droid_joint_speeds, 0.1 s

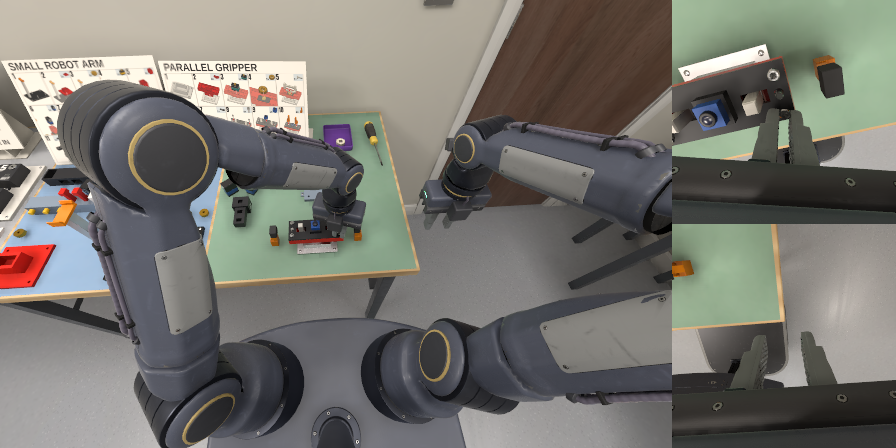R joints 14 1 18 120 -23 62 15, 337 -249 172, 0 0 -100, 0 -100 0, 32. L joints -42 42 -5 103 -17 48 31, 382 -38 80, 1 -1 -100, -33 -94 0, 9. Torso joints 431. Base. Head -4 58. Camera 41 -6 670, 53 -4 -85, -7 -100 0

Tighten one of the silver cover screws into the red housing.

[0.00, 0.00, 0.00, 0.00, 0.00, 0.00, 0.00, 0.71, 0.40, 0.01, 0.53, -0.01, -0.46, 0.12, -1.83, 0.94, 0.000, 0.000, 0.000, 0.00, 0.00, 0.00]
